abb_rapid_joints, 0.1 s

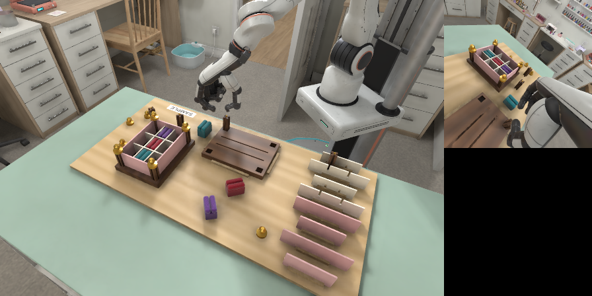R joints -10 6 111 -35 50 46, 606 71 102, -11 18 -98, 82 -55 -19, 16, tips 24 40 155, 25 92 157, 9 62 105, -14 57 93, -31 55 84. Torso joints 393. Camera 853 740 632, -25 -67 -70, -94 35 1
MoveAbsJ [-10.0,6.0,110.8,-34.9,50.2,46.1], vmax, fine, tool0;
g_MoveTo 15.6;
Set_thumb [24.5,40.2,154.9];
Set_index [24.7,92.4,156.9];
Set_middle [8.7,61.9,105.4];
Set_ring [-13.8,57.1,93.4];
Set_little [-30.6,54.9,84.2];
Set_torso [392.7];

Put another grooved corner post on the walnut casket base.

MoveAbsJ [-10.5,10.1,105.2,-42.3,54.4,53.8], vmax, fine, tool0;
g_MoveTo 16.0;
Set_thumb [25.0,40.9,155.0];
Set_index [24.7,92.2,156.8];
Set_middle [8.7,62.0,105.7];
Set_ring [-13.9,57.9,93.0];
Set_little [-30.3,54.9,84.2];
